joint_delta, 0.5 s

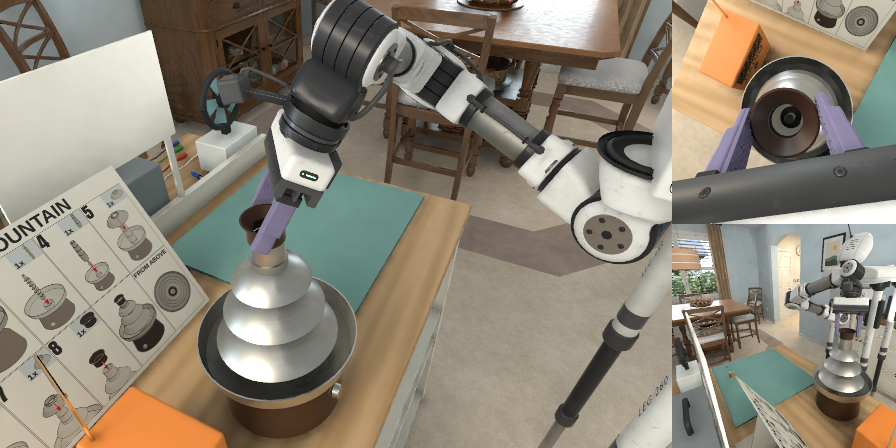R joints 17 108 -61 107 -86 94 54, 623 336 334, 36 31 -88, 65 -76 0, 57. Torso joints 642. Base. Camera 351 648 654, 38 -69 -62, -87 -49 0

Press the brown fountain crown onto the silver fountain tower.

R503499500504500499501486 B500500500
